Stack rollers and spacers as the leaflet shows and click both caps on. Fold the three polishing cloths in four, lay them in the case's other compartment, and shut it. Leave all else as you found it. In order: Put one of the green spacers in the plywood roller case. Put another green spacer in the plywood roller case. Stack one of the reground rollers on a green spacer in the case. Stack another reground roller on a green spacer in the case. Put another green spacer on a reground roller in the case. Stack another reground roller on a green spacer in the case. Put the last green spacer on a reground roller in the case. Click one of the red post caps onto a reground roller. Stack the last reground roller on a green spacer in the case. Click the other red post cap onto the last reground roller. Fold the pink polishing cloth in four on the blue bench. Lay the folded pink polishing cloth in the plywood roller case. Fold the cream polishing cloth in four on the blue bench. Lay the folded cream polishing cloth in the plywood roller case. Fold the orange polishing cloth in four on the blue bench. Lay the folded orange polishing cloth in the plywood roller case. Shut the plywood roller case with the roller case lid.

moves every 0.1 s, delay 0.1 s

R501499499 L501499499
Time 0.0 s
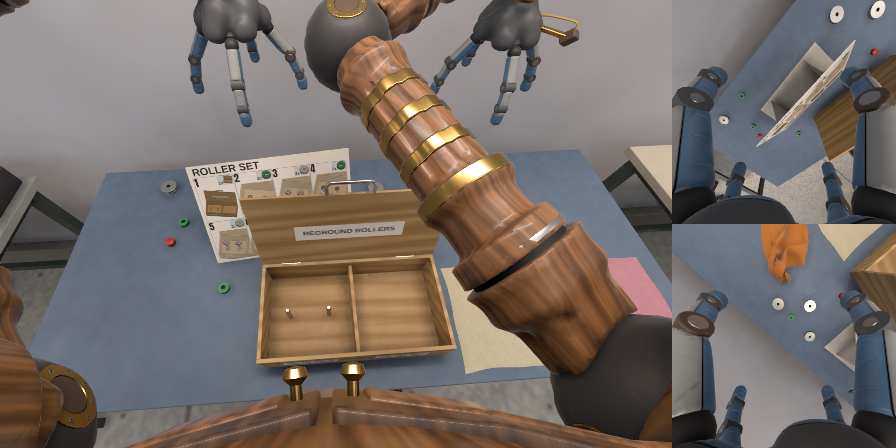C559 R585606407500600500400500494195t500390679i609500679m500609679r391500679e503550344 L454596395500600500600500506195t500610679i610500679m500390679r390500679e374541329

R501497499 L501497499
R501491498e503494502 L501491498e503494502
R501484498e503486502 L501483498e503486502
R501477498e503481502 L501476498e503482503
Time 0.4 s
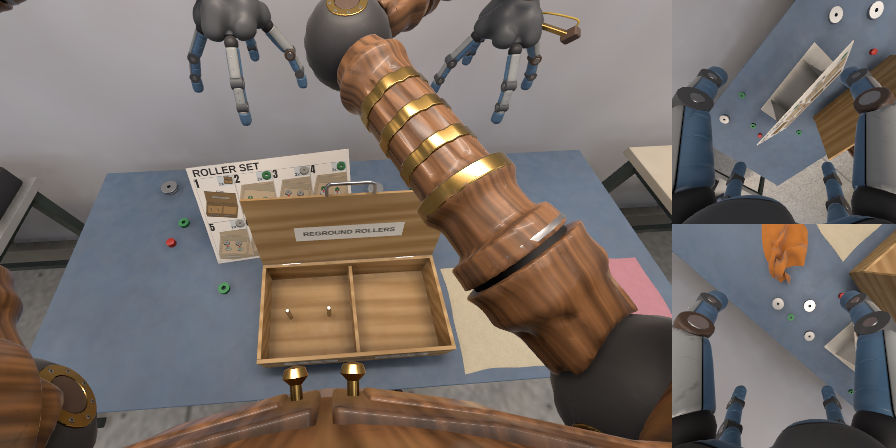C559 R585605407500600500400500494195t500390679i609500679m500609679r391500679e503551343 L454595394500600500600500506195t500610679i610500679m500390679r390500679e374541329

R501475498e503480502 L501475498e503480503
R501477499e503480502 L501477499e503480503
R501479499e503480502 L501478499e503481503
R501478499e503480502 L501477499e503480503
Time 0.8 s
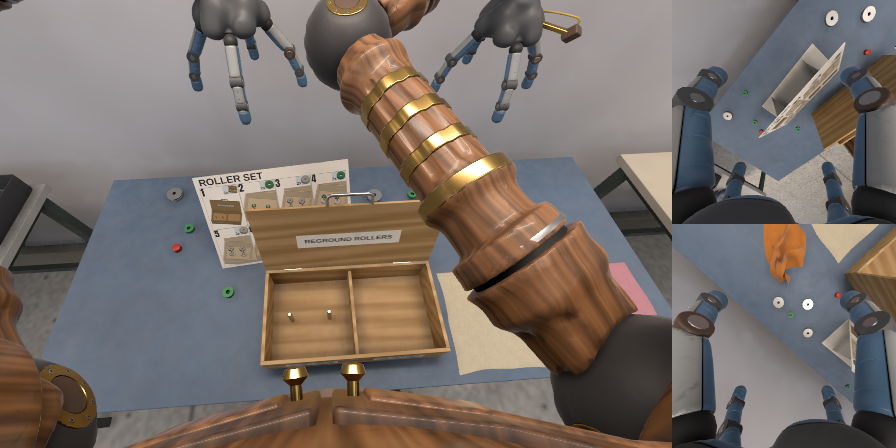C559 R585605407500600500400500494195t500390679i609500679m500609679r391500679e503551344 L454594395500600500600500506195t500610679i610500679m500390679r390500679e374541329

R501477499e503480502 L501477499e503480502
R501479499e503482502 L501479498e503482502
R501482498e503484502 L501482498e503484503
R501486498e503486502 L501486499e502486503
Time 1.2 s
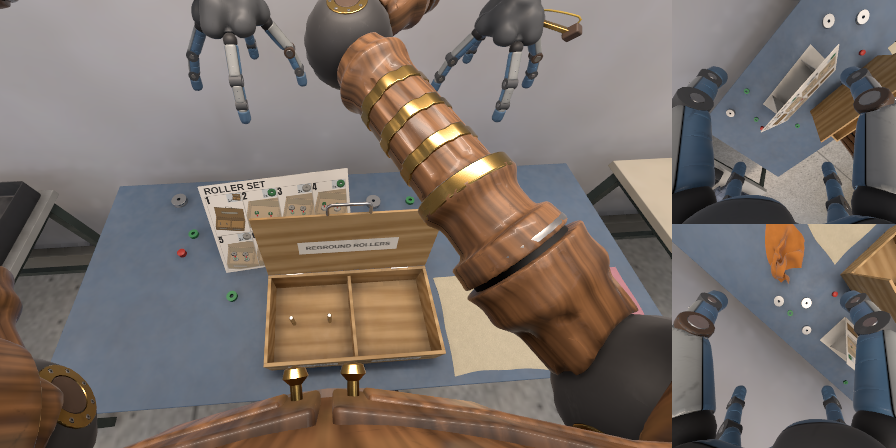C559 R585604407500600500400500494195t500390679i609500679m500609679r391500679e503550343 L454594394500600500600500506195t500610679i610500679m500390679r390500679e374541329

R501493499e503492502 L501493499e502492503
hold
L501499499
hold
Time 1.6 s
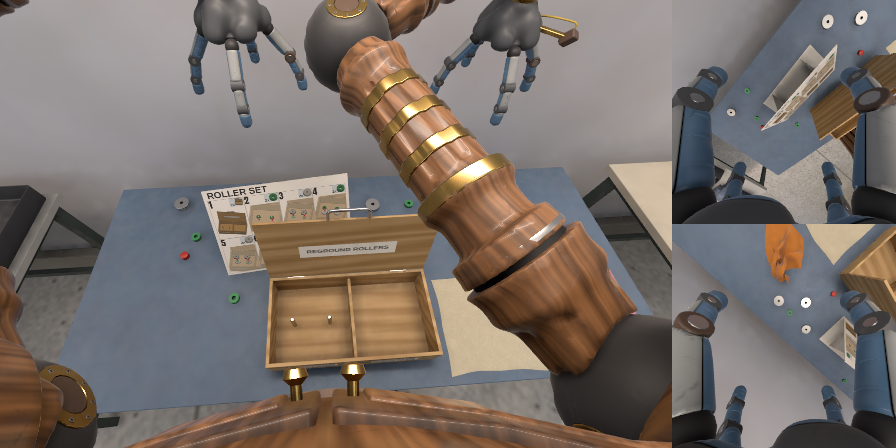C559 R585606407500600500400500494195t500390679i609500679m500609679r391500679e503550344 L454596395500600500600500506195t500610679i610500679m500390679r390500679e374541329

hold
Rt500502500i499500500m500499500r501500500 L498499494500502500500t500498500i498500500m500502500r502500500
Rt500507500i493500500m500493500r507500500 L494501489500504500500t500493500i493500500m500507500r507500500
R501499498t500512500i488500500m500488500r512500500 L490502484500505500500t500488500i488500500m500512500r512500500
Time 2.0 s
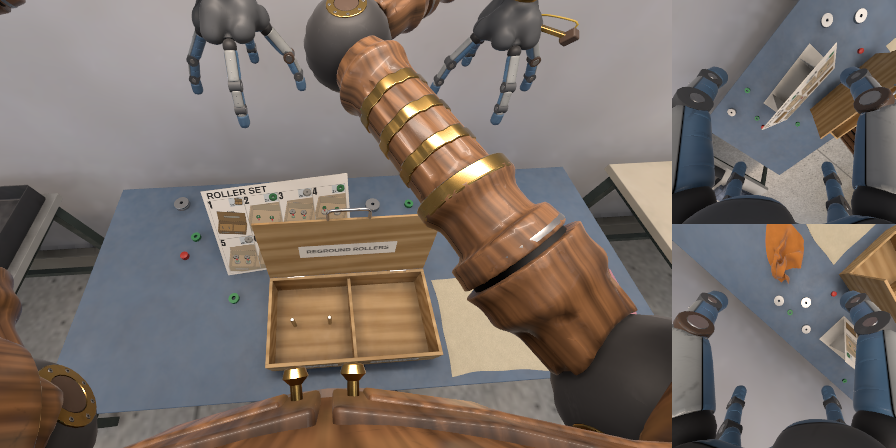C559 R585606407500600500400500494195t500392679i609500679m500609679r391500679e503550343 L453596393500600500600500504195t500608679i608500679m500392679r392500679e373541328

Rt500511500i489500500m500489500r511500500 L487503479500507500500t500489500i488500500m500512500r512500500
Rt500508500i489500500m500489500r511500500 L482504474500509500500t500492500i489500500m500511500r511500500
Rt500505500i489500500m500489500r511500500 L479505470500511500500t500495500i489500500m500511500r511500500
Rt500504500i489500500m500489500r511500500 L478505469500512500500t500495500i489500500m500511500r511500500
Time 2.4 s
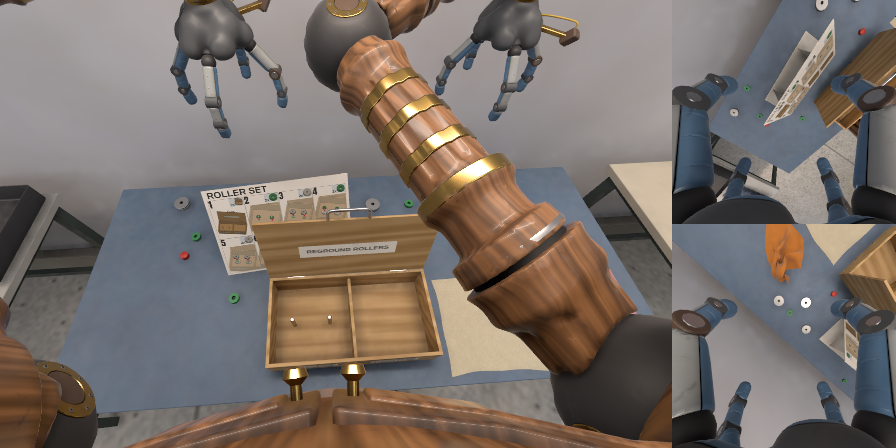C559 R585606407500600500400500494169t500405679i594500679m500594679r406500679e503550343 L446598384500600501600500492169t500595679i594500679m500406679r406500679e365542322

Rt500506500i489500500m500489500r511500500 L478505469499512500500t500494500i489500500m500511500r511500500
Rt500507500i489500500m500489500r511500500 L479505469499511500500t500493500i489500500m500511500r511500500
Rt500508500i489500500m500489500r511500500 L479506469499511501500t500492500i488500500m500511500r511500500
Rt500509500i489500500m500489500r511500500 L479506469499511501500t500491500i488500500m500512500r512500500
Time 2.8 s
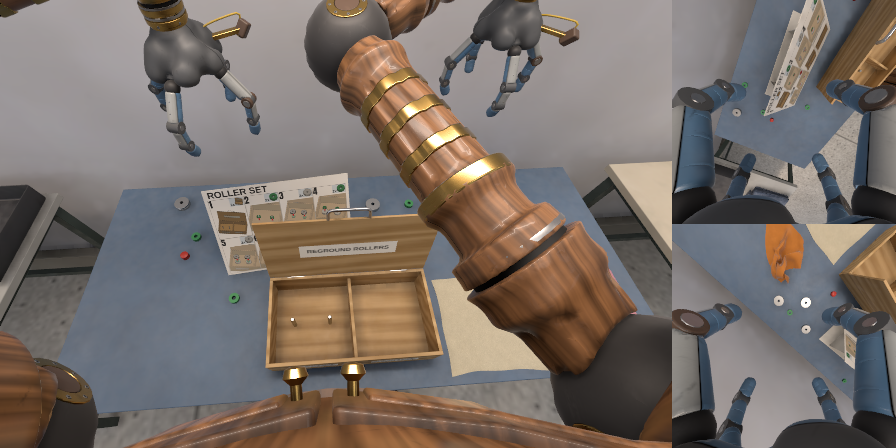C559 R585606407500600500400500494148t500412679i580500679m500580679r420500679e504550344 L436601371500600501596500474148t500588679i580500679m500420679r420500679e353546311

Rt500509500i489500500m500489500r511500500 L479505469499511500500t500491500i488500500m500512500r512500500e481500473
Rt500509500i489500500m500489500r511500500 L480506469499512500500t500491500i488500500m500512500r512500500e481491469
Rt500509500i488500500m500488500r512500500 L481507470499512500500t500491500i488500500m500512500r512500500
Rt500509500i488500500m500488500r512500500 L484509472499511500500t500491500i488500500m500512500r512500500
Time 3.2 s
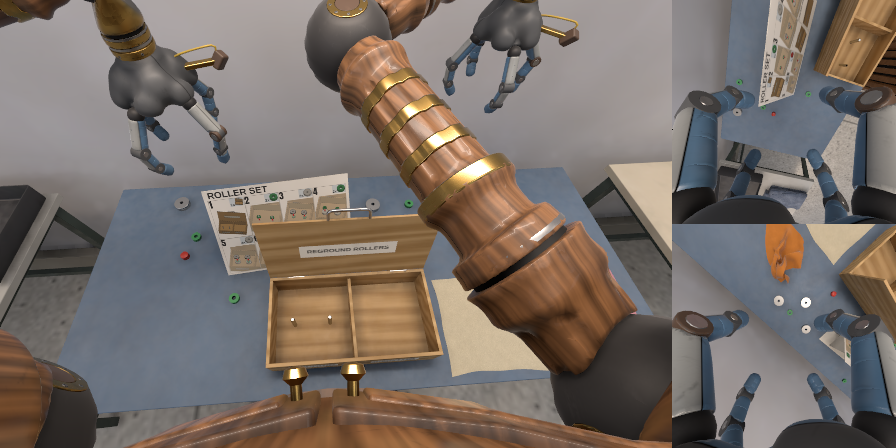C559 R585606407500600500400500494124t500424679i567500679m500567679r433500679e504550344 L426604358500600501590500456122t500576679i566500679m500434679r434500679e344546297

Rt500510500i488500500m500488500r512500500 L485510474499511500500t500489500i488500500m500512500r512500500
Rt500511500i487500500m500487500r513500500 L487512476499512500500t500488500i488500500m500512500r512500500
Rt500512500i487500500m500487500r513500500 L490513477500512501500t500488500i487500500m500513500r513500500
Rt500512500i487500500m500487500r513500500 L492514478500512501500t500488500i487500500m500513500r513500500
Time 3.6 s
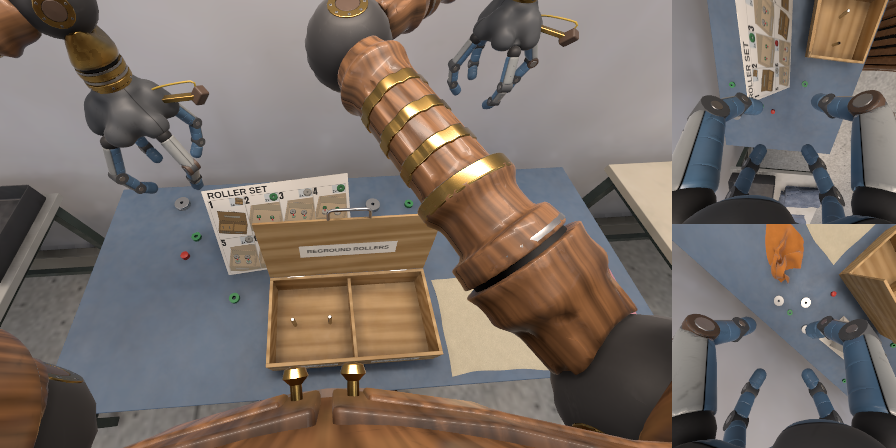C559 R585606407500600500400500494096t500437679i553500679m500553679r447500679e504550344 L419610347500600501581500441095t500562679i551500679m500448679r448500679e337551286

Rt500513500i487500500m500487500r513500500 L494516479499513500500t500487500i488500500m500513500r513500500
Rt500513499i494500499m500494499r506500499 L496518480499513500500t500487500i494500500m500506500r506500500
Rt500513499i494500499m500494499r506500499 L498519482500513500500t500487500i495500500m500505500r505500500
Rt500506499i498500499m500498499r502500499 L500520484500513500500t500497499i497500499m500503499r503500499
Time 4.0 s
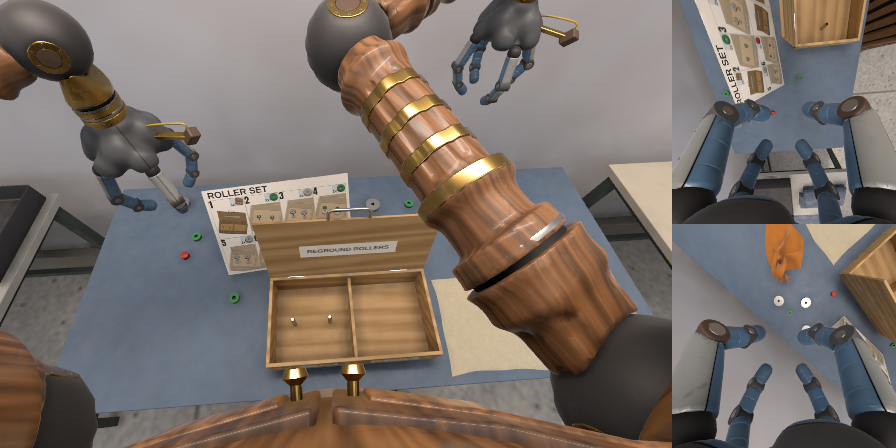C559 R585606407500600500400500494067t500453679i540500679m500540679r460500679e504550344 L416618338500600500567500426066t500546679i539500679m500461679r461500679e333557278

Rt500504498i489500497m500489497r511500497 L502521485500513501500t500494497i488500496m500512496r512500496
Rt500501500i499500500m500499500r501500500 L502522485500513501500t500497500i499500500m500501500r501500500
Rt500503501 L503523486500513500500
L503523486500513500500t500498502
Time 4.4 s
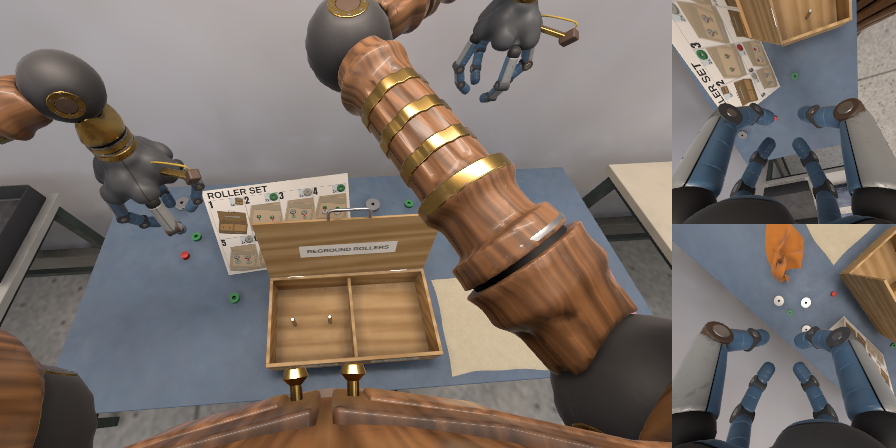C559 R585606407500600500400500494056t500458678i534500678m500534678r466500678e504550344 L416628332500600500550500414053t500540678i533500678m500467678r467500678e331564273

Rt500503501 L503522485500513500500t500497499i497500499m500503499r503500499
Rt500505498i492500497m500492497r508500497 L503523485500513500500t500498500i501500500m500499500r499500500
Rt500512495i482500493m500482493r518500493 L503523486500513500500
Rt500501500i501500501m500501501r499500501 L503524488500513500500
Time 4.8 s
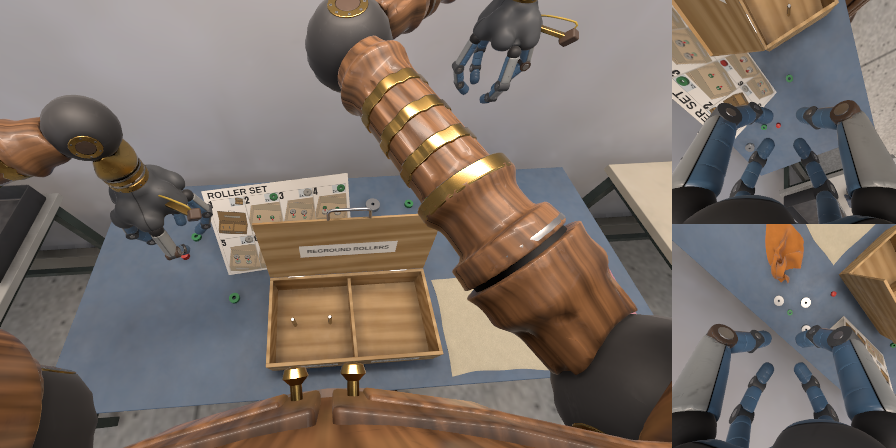C559 R585606407500600500400500494050t500463678i533500677m500533677r467500677e504550344 L417639326500600500532500405053t500537679i535500678m500465678r465500678e330571269

L502525489500513500500
L503527490500513500500e502518496
L503528491500512500500e502519496
L503529492500508501500
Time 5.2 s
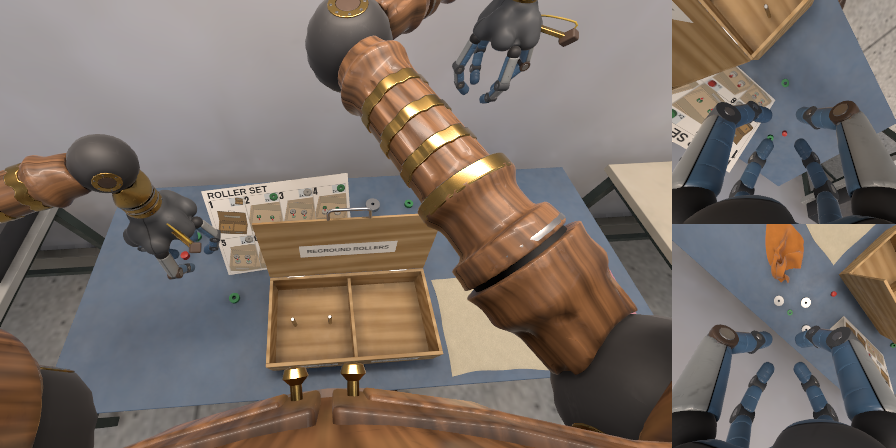C559 R585606407500600500400500494053t500463678i536500679m500536679r464500679e504550344 L418651322500600500512500401054t500537679i537500679m500463679r463500679e330578266

Ri501500500m500501500r499500500 L503530493500504501500
L503531494
L503533496e502522495
L503534497e503523496
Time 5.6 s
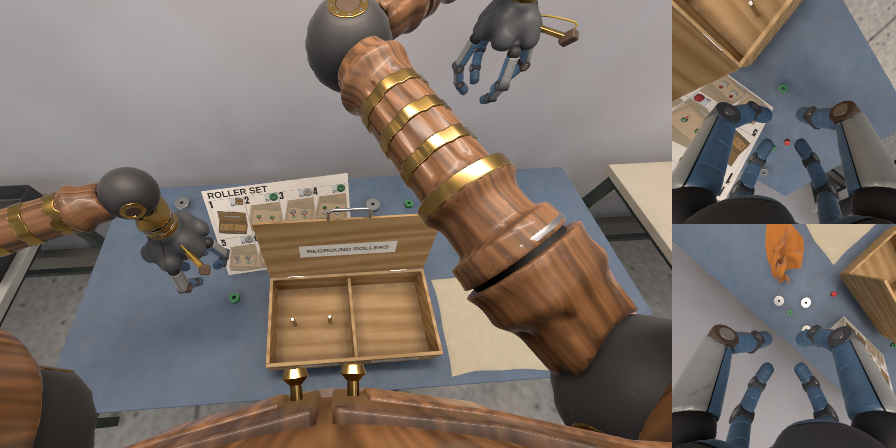C559 R585606407500600500400500494054t500463679i537500679m500537679r463500679e504550344 L418665320500600500506500400054t500537679i537500679m500463679r463500679e331585264

L502535498e504522497
L502535499e506527495
L503536499e508531493
L504537499e508526497
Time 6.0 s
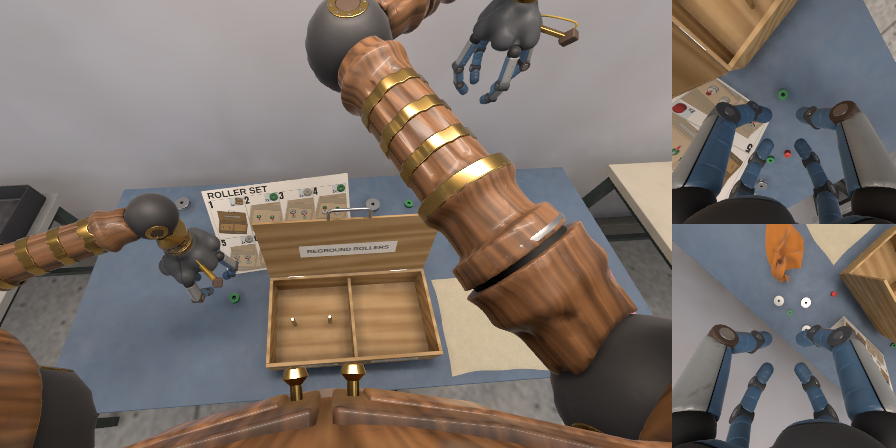C559 R585606407500600500400500494054t500463679i537500679m500537679r463500679e504550344 L419682319500600500506500400054t500537679i537500679m500463679r463500679e333596262

L503536500e507520500
L503531500501500500500e506516499
L503525499e505513499
L502518499e504510500
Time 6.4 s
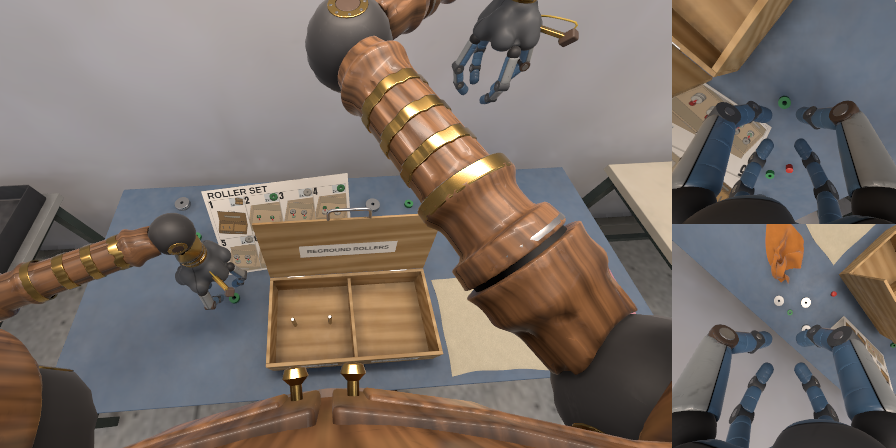C559 R585606407500600500400500494054t500463679i537500679m500537679r463500679e504550344 L420697320500600500506500400054t500537679i537500679m500463679r463500679e336606261

L502513499e503507501
L501506499e502504501
hold
hold
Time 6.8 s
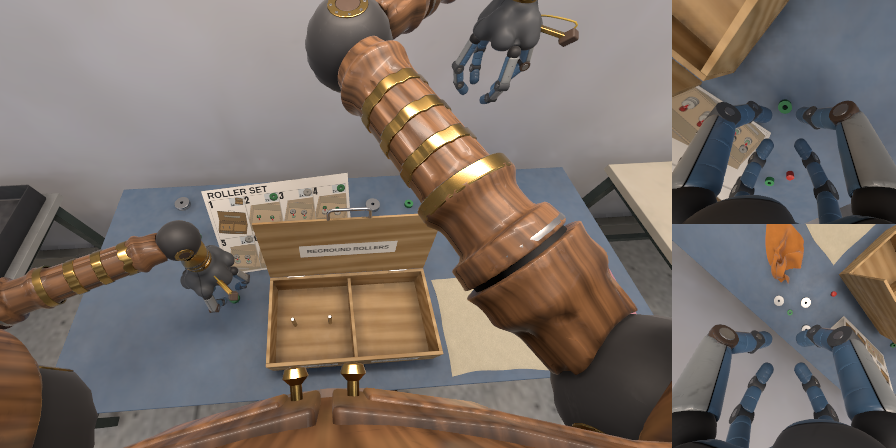C559 R585606407500600500400500494054t500463679i537500679m500537679r463500679e504550344 L420702320500600500506500400054t500537679i537500679m500463679r463500679e337609260

L501499499
hold
hold
R502499498
R503499497 L502498498
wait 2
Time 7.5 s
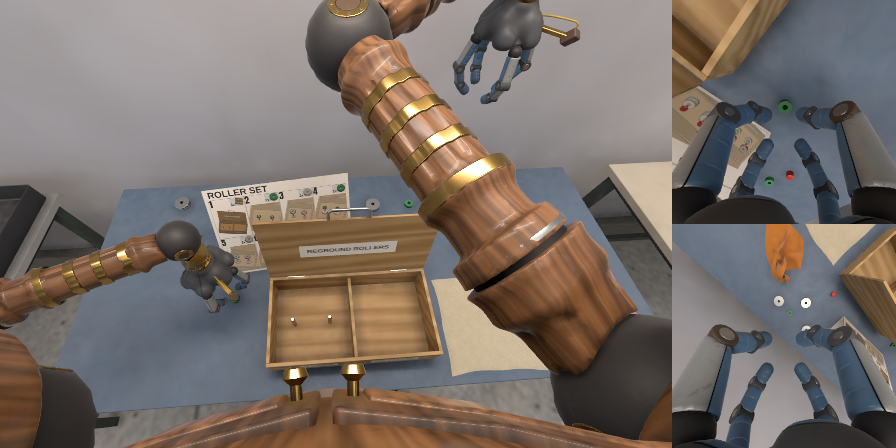C559 R586606407500600500400500494054t500463679i537500679m500537679r463500679e504550344 L420702319500600500506500400054t500537679i537500679m500463679r463500679e337609260

hold
L500503500
L500507500
L500512499
L499516499
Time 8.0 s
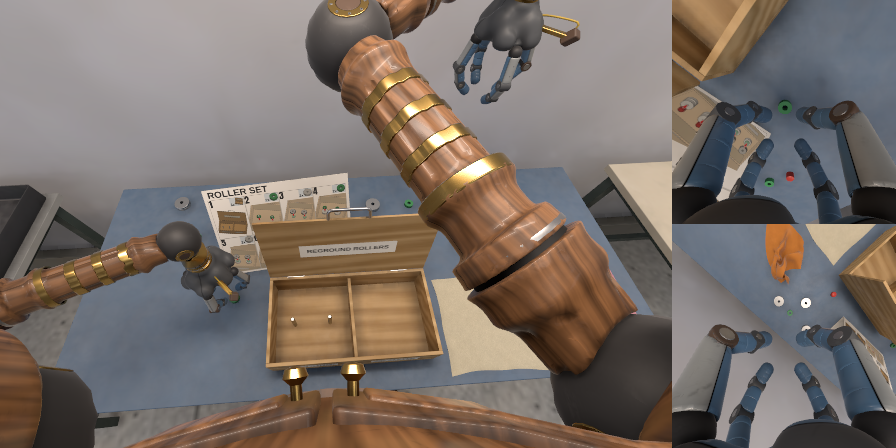C559 R586606407500600500400500494054t500463679i537500679m500537679r463500679e504550344 L420703320500600500506500400054t500537679i537500679m500463679r463500679e338609260

L499520500e505510500
L499523500e506512499
L499525499500500500500e506512500
L499524499e506511501
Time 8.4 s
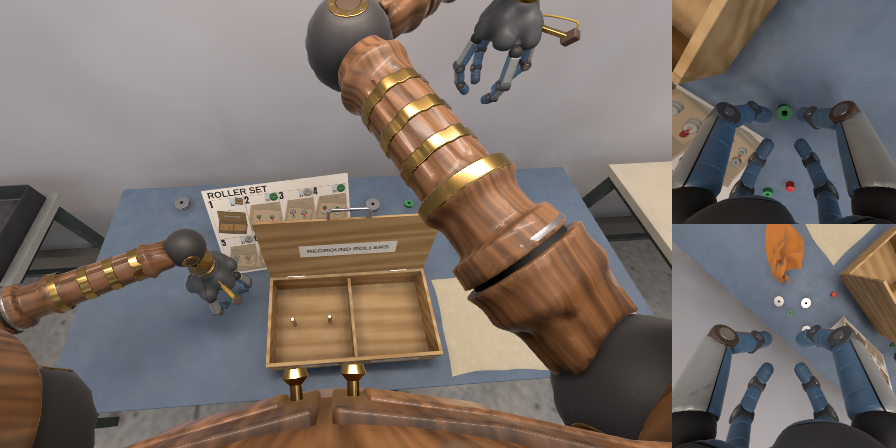C559 R586606407500600500400500494054t500463679i537500679m500537679r463500679e504550344 L419712320500600500506500400054t500537679i537500679m500463679r463500679e339613260

L501521499e506511501
L501517500e505509501
L501513499e504506502
L501509499e503504502
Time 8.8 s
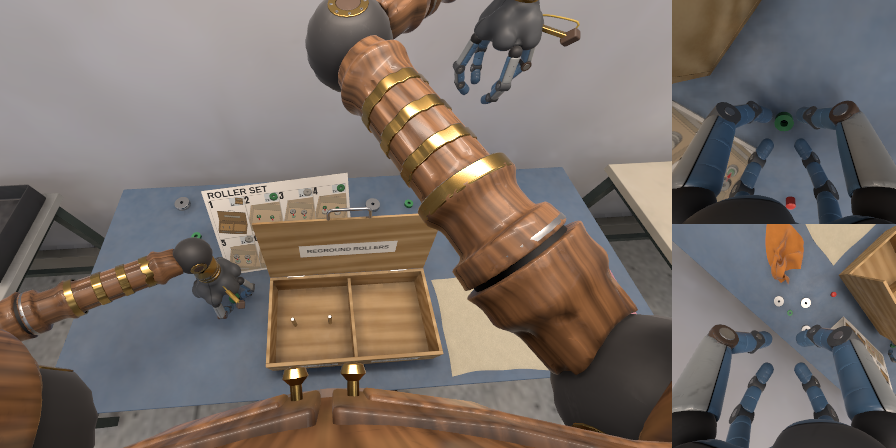C559 R586606407500600500400500494054t500463679i537500679m500537679r463500679e504550344 L419722320500600500506500400054t500537679i537500679m500463679r463500679e341617259

L501504499e502503501
hold
hold
hold
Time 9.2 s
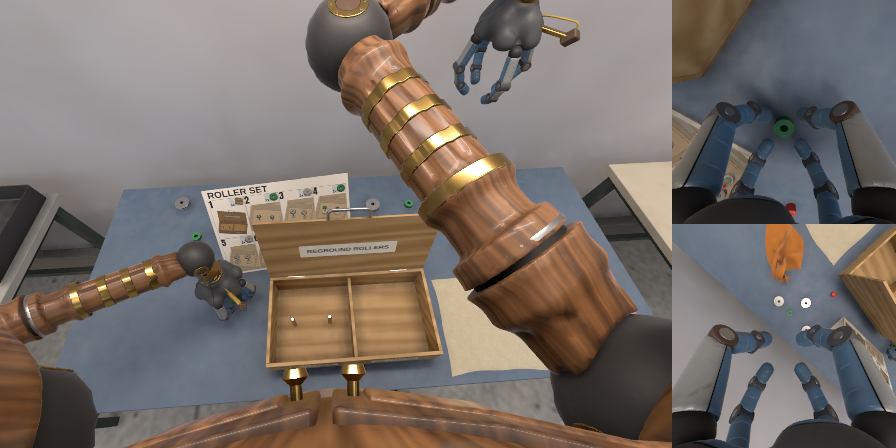C559 R586606407500600500400500494054t500463679i537500679m500537679r463500679e504550344 L419725320500600500506500400054t500537679i537500679m500463679r463500679e342618259

hold
L501501499
hold
L501501499
L500501500
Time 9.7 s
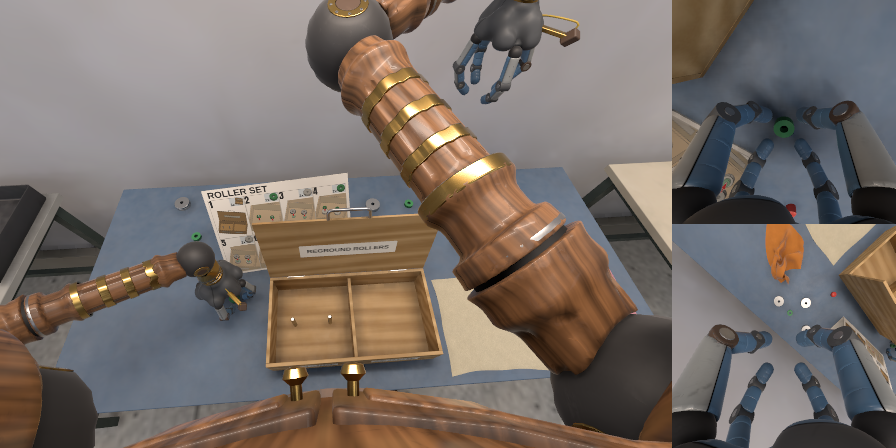C559 R586606407500600500400500494054t500463679i537500679m500537679r463500679e504550344 L419726320500600500506500400054t500537679i537500679m500463679r463500679e342619259

L500502500
L501502499
L501501499
L501501499
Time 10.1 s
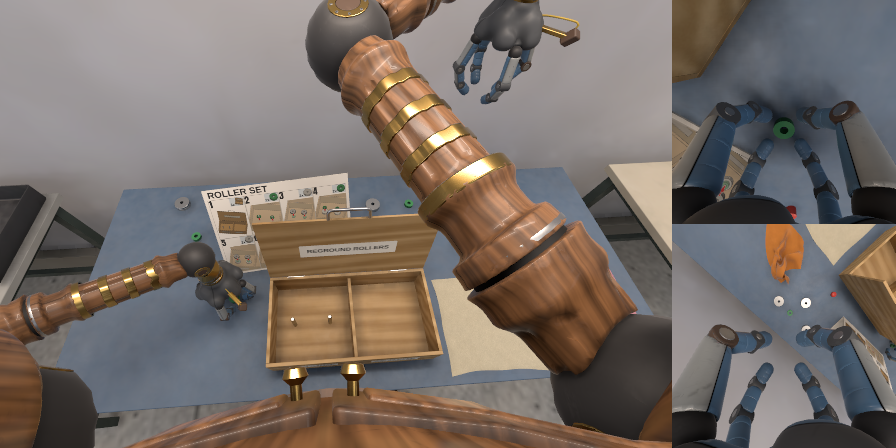C559 R586606407500600500400500494054t500463679i537500679m500537679r463500679e504550344 L419727320500600500506500400054t500537679i537500679m500463679r463500679e342619259

L501501499
L501501499
L501502499
L501503499
L501499499i501500500
Lr499500500
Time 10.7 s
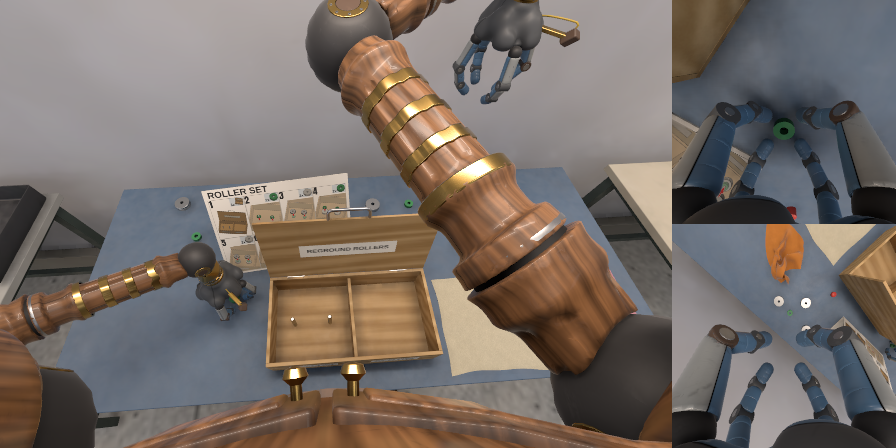C559 R586606407500600500400500494054t500463679i537500679m500537679r463500679e504550345 L418727320500600500506500400054t500537679i537500679m500463679r463500679e342619260

hold
hold
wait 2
Lt500495500i496500500m500504500r504500500
Li495500500m500505500r505500500
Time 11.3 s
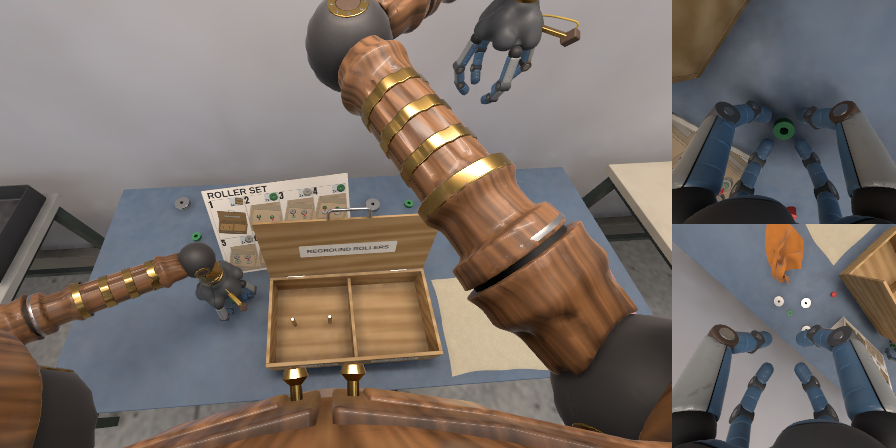C559 R586606407500600500400500494054t500463679i537500679m500537679r463500679e504550344 L419727320500600500506500400054t500537679i537500679m500463679r462500679e342619260

Lt500495500
Lt500495500i495500500m500505500r505500500
Lt500495500i495500500m500505500r505500500
Lt500495500i495500500m500505500r505500500
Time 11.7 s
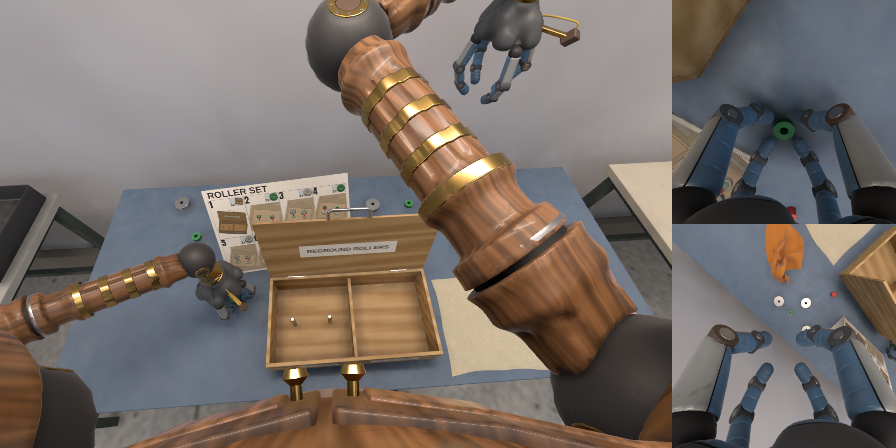C559 R586606407500600500400500494054t500463679i537500679m500537679r463500679e504550344 L419727320500600500506500400043t500531679i533500679m500468679r467500679e342619260

Lt500495500i495500500m500505500r505500500
Lt500495500i495500500m500505500r505500500
Lt500495500i495500500m500505500r505500500
Lt500495500i495500500m500505500r505500500
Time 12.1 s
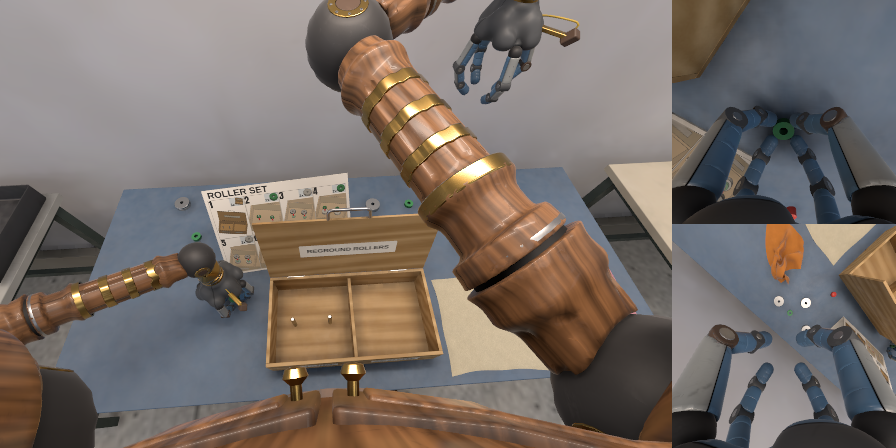C559 R586606407500600500400500494054t500463679i537500679m500537679r463500679e504550344 L419727320500600500506500400031t500525679i527500679m500474679r473500679e342619260

Lt500500499i498500500m500500499r505500500
Lt500497498i497500498m500504498r503500498
Lt500493496i491500495m500510495r508500495
Lt500489495i486500493m500515493r512500493
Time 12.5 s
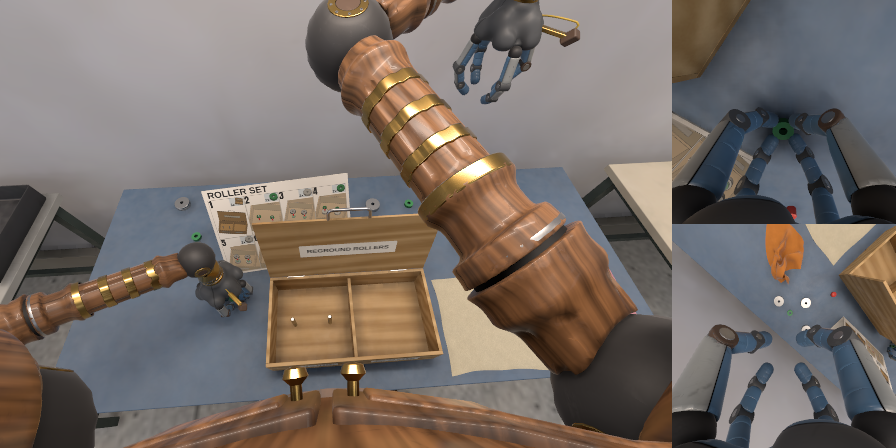C559 R586606407500600500400500494054t500463679i537500679m500537679r463500679e504550344 L418727320500600500506500400030t500524679i525500680m500474679r476500680e342619260

Lt500489495i484500492m500517492r514500493
hold
hold
hold
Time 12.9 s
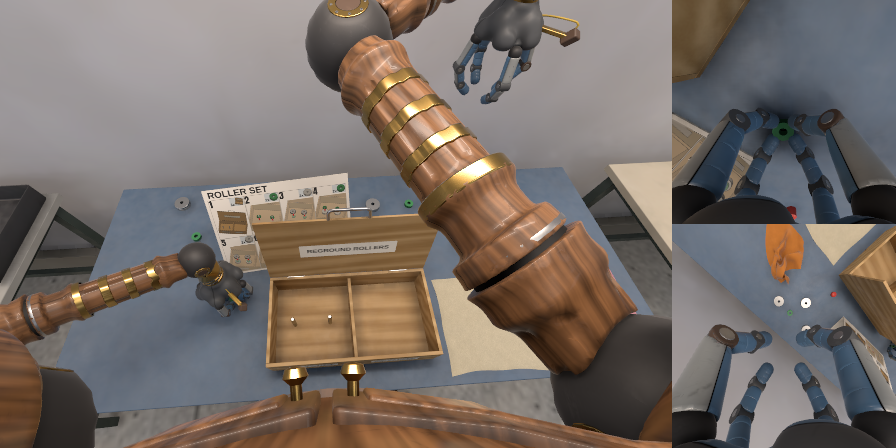C559 R586606407500600500400500494054t500463679i537500679m500537679r463500679e504550344 L419727320500600500506500400026t500522679i523500678m499476679r477500678e342619260

L501493499m501516492
L501486499
L501478499e496491502
L502472499e495490501
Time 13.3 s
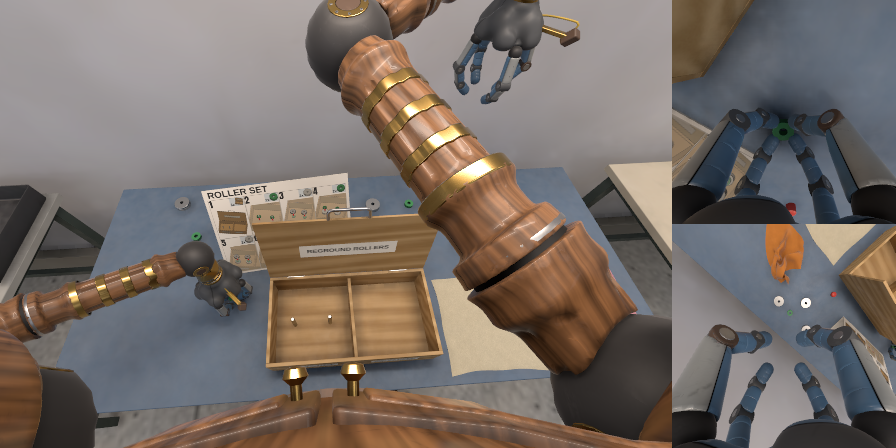C559 R586606407500600500400500494054t500463679i537500679m500537679r463500679e504550344 L419724320500600500506500400026t500522679i523500678m499476679r477500678e342617260

L503466495500498500500e494489499
L505462490500495500500e494489497
L508462485500492500500e496493493
L511463480499490500500e498498491
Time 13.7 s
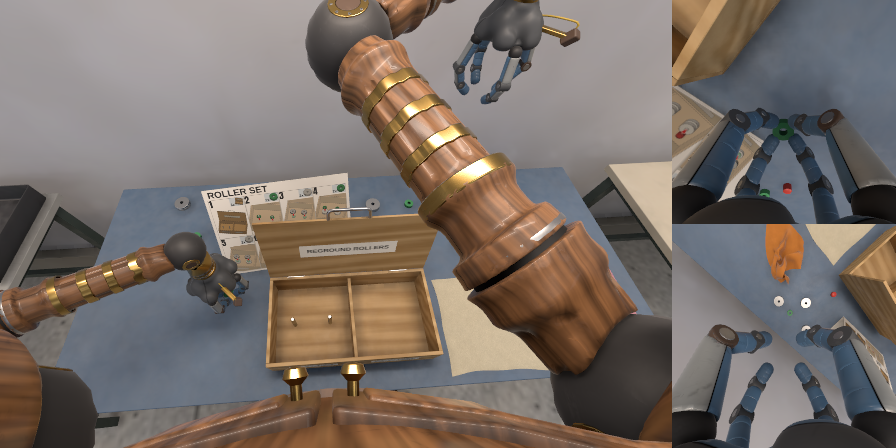C559 R586606407500600500400500494054t500463679i537500679m500537679r463500679e504550344 L420710318500600500510500400026t500522679i523500678m500476679r477500678e339612258

L514466479499489500500e500502492
L516469481500488501500e502506496
L519474484500488501500e506512502
L523480487499487500500e510518507
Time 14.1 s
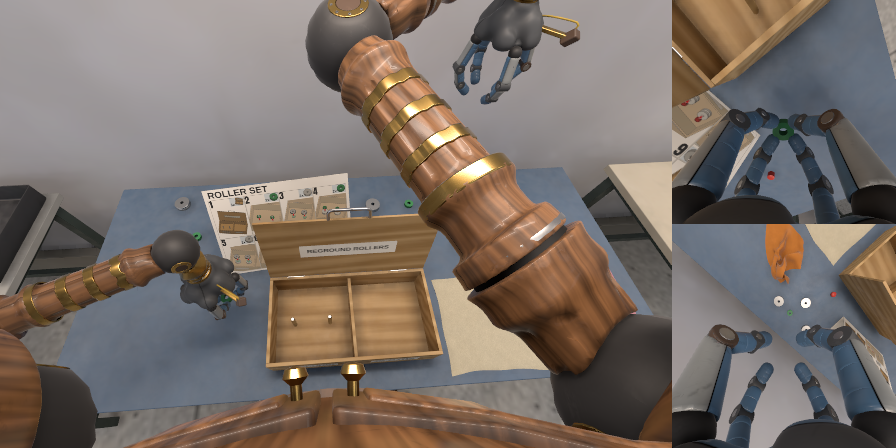C559 R586606407500600500400500494054t500463679i537500679m500537679r463500679e504550345 L425695310500600501526500403026t500522679i523500678m500476679r477500678e338612254

L528486491499486500500e516526513
L532490495500485500500e520528520
L535494497500485500500e519520533
L536496498499485501500e516509546
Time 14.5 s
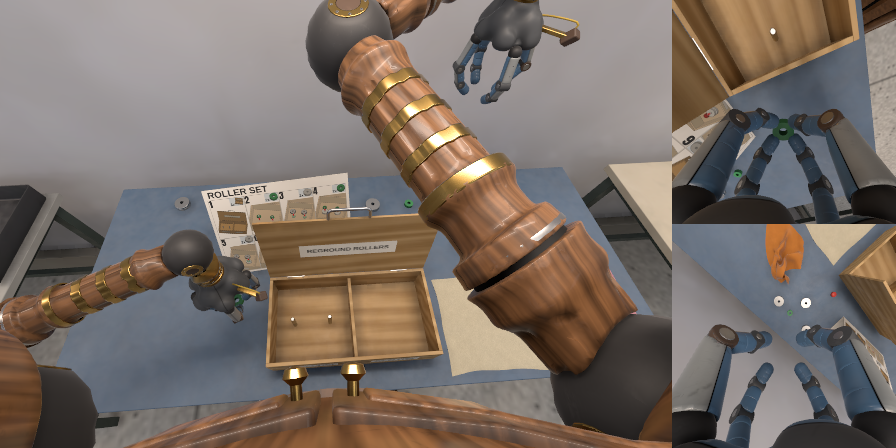C559 R586606407500600500400500494054t500463679i537500679m500537679r463500679e504550345 L436688306500600500546500411026t500522679i523500678m500476679r477500678e344622258

L536497498499485501500m502516493r513498494e518504550
L535497499500486500500e519501548
L531498499500488499500e517499541
L526498498500490499500e516499533
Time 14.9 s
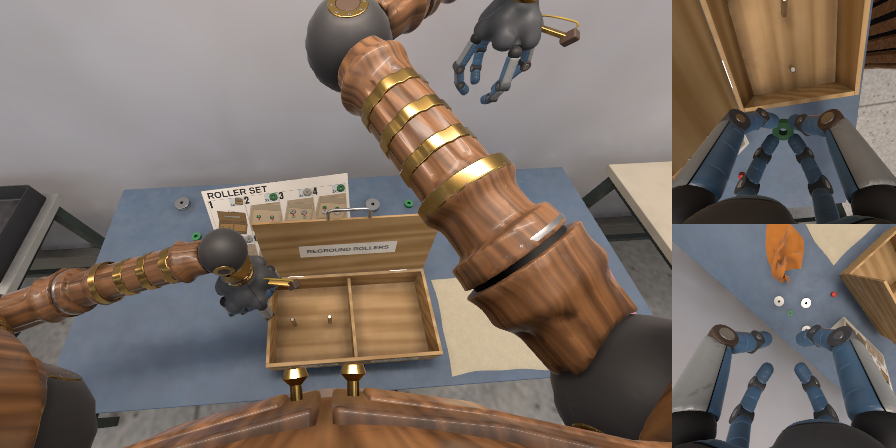C559 R586606407500600500400500494054t500463679i537500679m500537679r463500679e504550344 L451686305499600499565500424026t500522679i523500679m500476679r477499678e352625278

L519498498501492500500e513499524
L514498498501494500500e510499517
L508499499e505499509
Lm500517491r513500493
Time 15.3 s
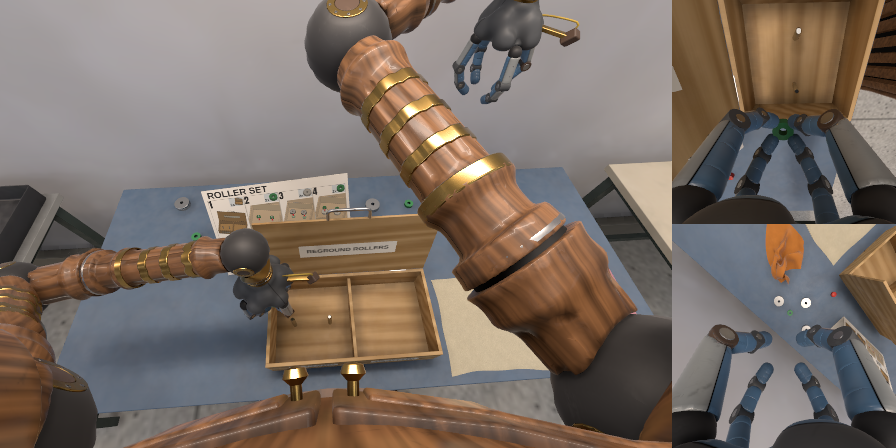C559 R585606407500600500400500494054t500463679i537500679m500537679r463500679e504550344 L460686305499600500574501433026t500522679i524500679m500476679r477499678e358625290

hold
hold
L503500497
L507502494
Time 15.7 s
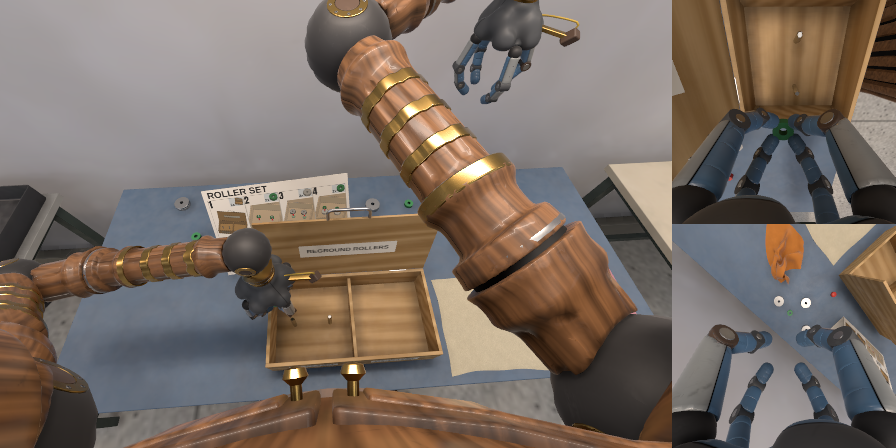C559 R586606407500600500400500494054t500463679i537500679m500537679r463500679e504550344 L461686305500600500575500433026t500522679i524500679m500476679r477500678e359625291

L510503492e505497512
L512505491e506491520
L513508490500500500500e508497515
L512512489
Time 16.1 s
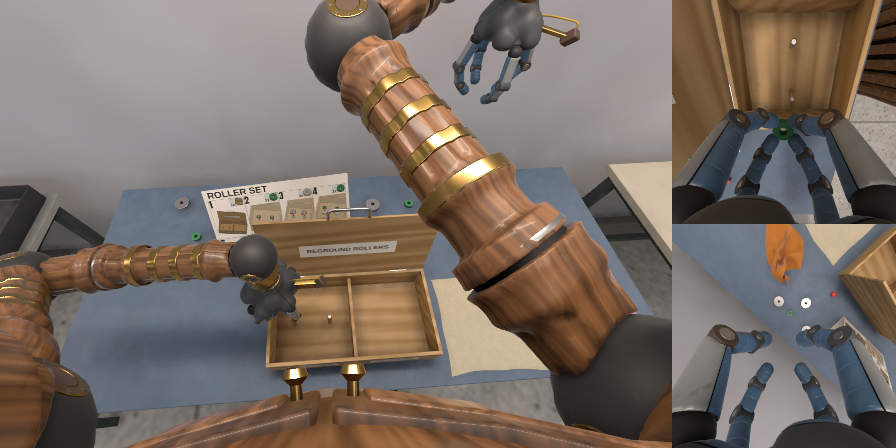C559 R586606407500600500400500494054t500463679i537500679m500537679r463500679e504550344 L464688302500600500575500433026t500522679i524500679m500476679r477500678e361624296

L509513491i485499493
L506513494
L503511497
L502508498
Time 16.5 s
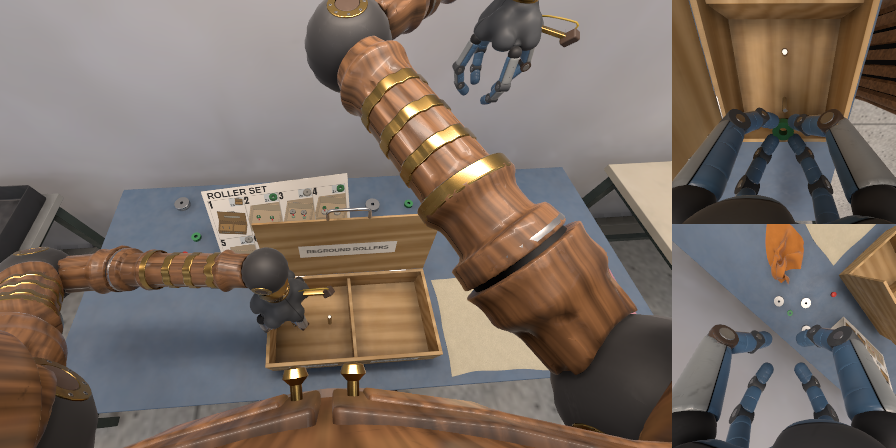C559 R585606407500600500400500494054t500463679i537500679m500537679r463500679e503550344 L468693299500600500575500433026t500522679i524500679m500476679r478500678e365626297

hold
hold
L500500499
hold
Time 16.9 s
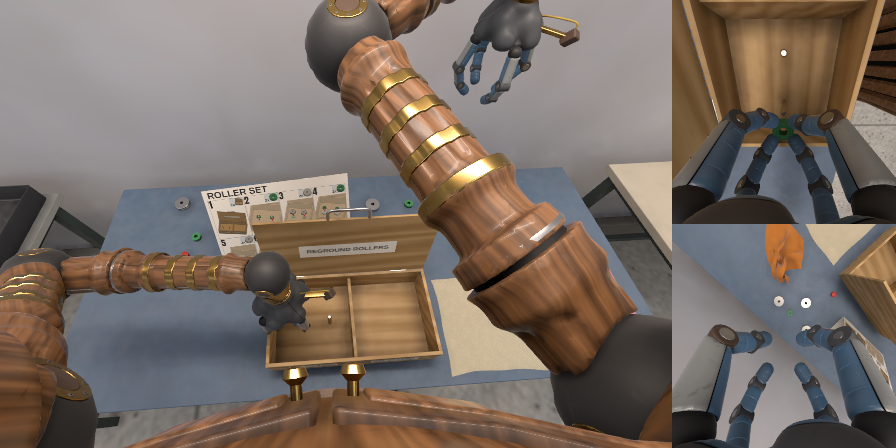C559 R585606407500600500400500494054t500463679i537500679m500537679r463500679e504550344 L468696299500600500575500433026t500522679i524500679m500476679r478500678e365627297

hold
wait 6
L501502499
L501506499
L502510498e500505495
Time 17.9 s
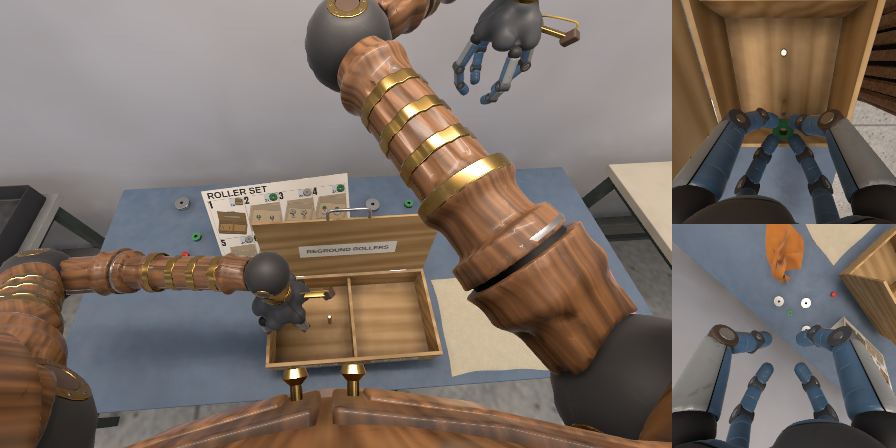C559 R585606407500600500400500494054t500463679i537500679m500537679r463500679e504550344 L468696299500600500575500433026t500522679i524500679m500476679r478500678e365627297

L502512498500499500500e500506494
L501513498i485498492m501517491r512500494
L501513498
L501511499
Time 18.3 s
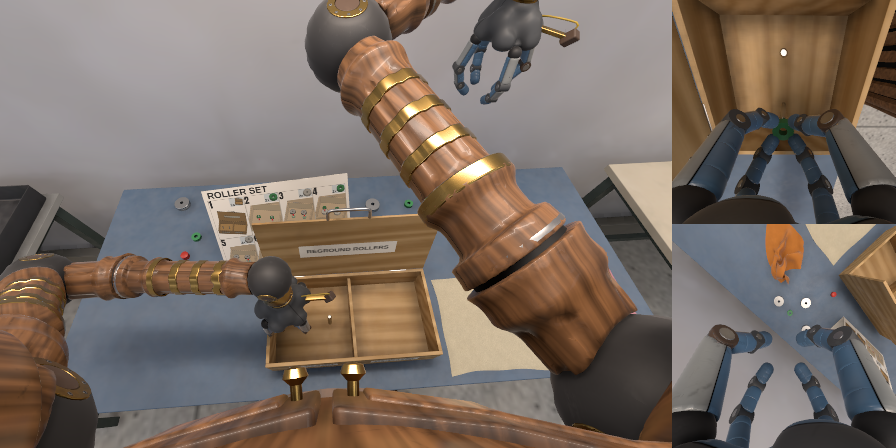C559 R585606407500600500400500494054t500463679i537500679m500537679r463500679e504550344 L468702298500600500575500434026t500522679i524500679m500476679r478500678e365629295

L502507499
L501503499
hold
hold
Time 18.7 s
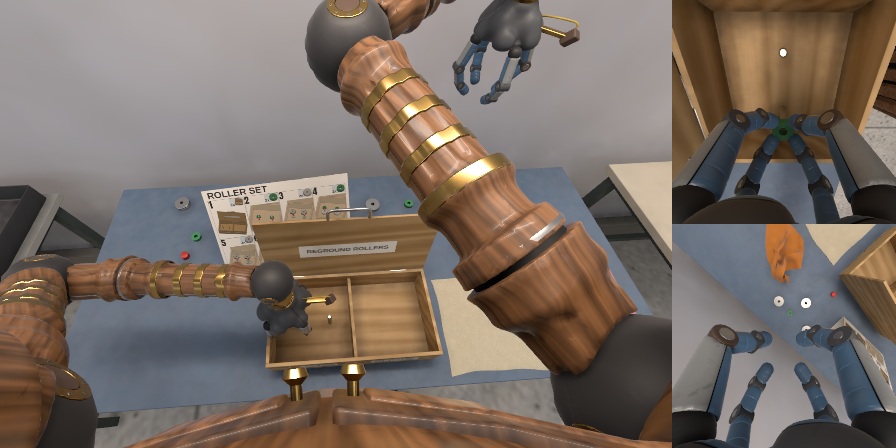C559 R585606407500600500400500494054t500463679i537500679m500537679r463500679e504550344 L469705298500600500575500434026t500522679i524499679m500476679r477500678e365629295

hold
L501500499
L501502499
L501503499
L501503499
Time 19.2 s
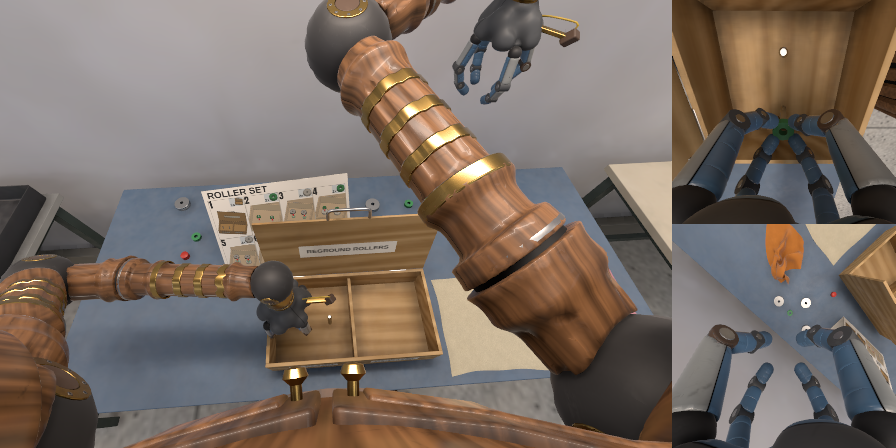C559 R585606407500600500400500494054t500463679i537500679m500537679r463500679e504550344 L468706298500600500575500434026t500522679i524499679m500476679r477500678e365629295

L501503499
L501502499
L501502499e499502497
L501503499
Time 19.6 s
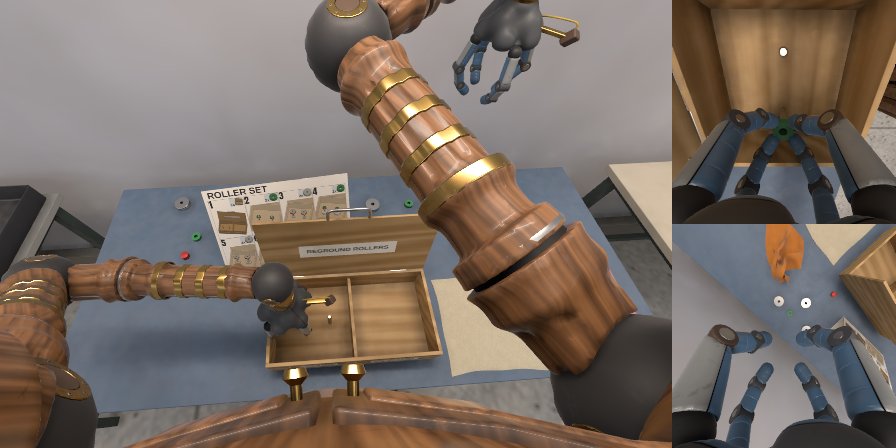C559 R585606407500600500400500494054t500463679i537500679m500537679r463500679e504550344 L469707298500600500575500434026t500522679i524499679m500476679r477500678e365629295

L500503498
L500502499i485500492m502517491r512498494
L501503499
L501503499500501500500
